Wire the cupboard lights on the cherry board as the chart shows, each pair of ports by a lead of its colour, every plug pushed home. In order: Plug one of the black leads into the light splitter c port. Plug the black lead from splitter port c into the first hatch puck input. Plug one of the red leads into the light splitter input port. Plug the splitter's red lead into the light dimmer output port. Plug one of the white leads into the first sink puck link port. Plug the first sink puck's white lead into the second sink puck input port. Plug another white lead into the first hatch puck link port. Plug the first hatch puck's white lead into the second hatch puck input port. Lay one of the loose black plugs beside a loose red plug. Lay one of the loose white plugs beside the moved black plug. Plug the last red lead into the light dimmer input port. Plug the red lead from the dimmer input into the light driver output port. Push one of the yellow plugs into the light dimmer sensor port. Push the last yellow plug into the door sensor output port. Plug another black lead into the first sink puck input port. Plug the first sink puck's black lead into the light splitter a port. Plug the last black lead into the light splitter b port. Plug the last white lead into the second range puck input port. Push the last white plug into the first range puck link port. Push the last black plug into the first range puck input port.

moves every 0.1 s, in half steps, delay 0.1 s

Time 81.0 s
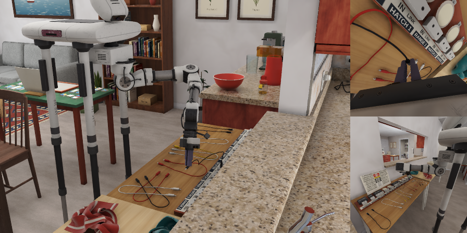C519 R515689619496593464544470416011e519601725

R553478512515532454500
R557482513515534454500
R557486513515534452500e493456477
R557492511515532452500e494462475
R558496507515532454500e495472477
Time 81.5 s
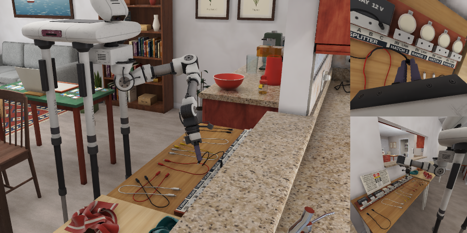C519 R528683622526593473505471404011e518588719

R558502507515532454500
R556508506515534454500e505516495
R550520503515532454500e510540500
R546526501512528457500
R533528497509522467500
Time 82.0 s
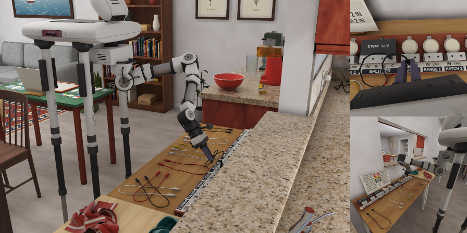C519 R542685624553580472468489406011e518588715

R521526497507516479500
R510518498504508488500
R504510499
R502504500
R502502500
